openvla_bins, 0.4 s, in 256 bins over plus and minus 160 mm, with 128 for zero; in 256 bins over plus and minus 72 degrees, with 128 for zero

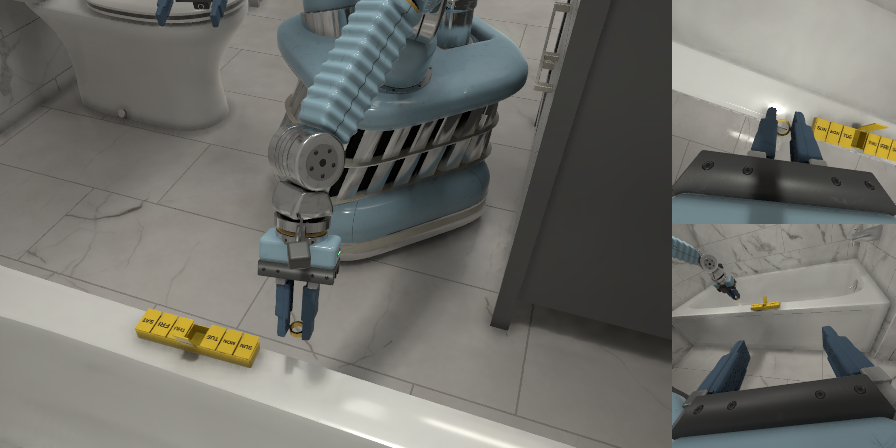R -282 -394 1124, -8 85 -52, -100 -4 8, 94. L -52 132 767, -7 95 30, -98 -12 14, 21. Camera 712, 0 -74 -68

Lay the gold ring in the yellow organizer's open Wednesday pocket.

128 128 128 128 128 128 255 58 116 150 129 134 134 40
